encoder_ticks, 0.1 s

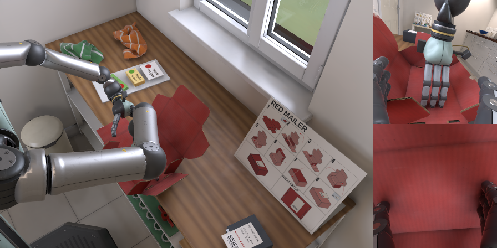R joints 69 16 -100 81 -70 -18 62, 489 -47 14, 1 1 -100, -3 100 1, 126, tips 0 -82 142, 23 78 144, 0 78 144, -23 78 145. L joints 50 37 -84 64 -33 63 121, 509 64 116, -14 -98 -10, -98 12 14, 126, tips 0 80 143, 23 -79 144, 0 -78 144, -23 -81 143. Torso joints 834. Base. Camera 177 -777 1176, 37 53 -76, 82 -58 0
2830,2228,907,2969,1256,1844,2755,126,0,-82,142,23,78,144,0,78,144,-23,78,145,2614,2471,1092,2772,1674,2761,3429,126,0,80,143,23,-79,144,0,-78,144,-23,-81,143,834,0,0,2048

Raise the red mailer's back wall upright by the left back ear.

2818,2229,902,2959,1269,1843,2752,126,0,-77,144,23,77,144,0,77,144,-23,77,145,2611,2475,1075,2776,1672,2787,3408,126,0,82,141,23,-81,142,0,-81,142,-23,-76,145,833,0,0,2048
